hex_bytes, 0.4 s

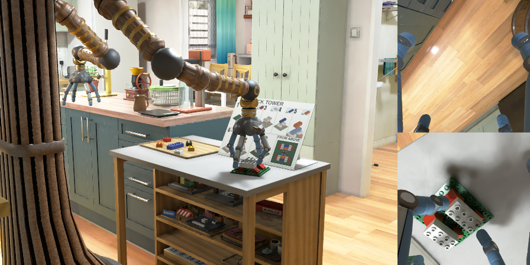R 198 472 1868, 0 100 0, -88 0 47, 72, tips 0 -46 178, 128 0 170, 0 46 178, -128 0 170. L -684 341 2752, 0 100 0, 64 0 -77, 195, tips 0 110 179, 110 0 179, 0 -110 179, -110 0 179. Base. Camera 529, 0 19 98, 100 0 0

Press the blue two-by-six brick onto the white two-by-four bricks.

74B95E4A38027FE81B9ED80080280C88E80078A8008008007888007A2800800800800800800000800800800800800800800800800800800800800800800
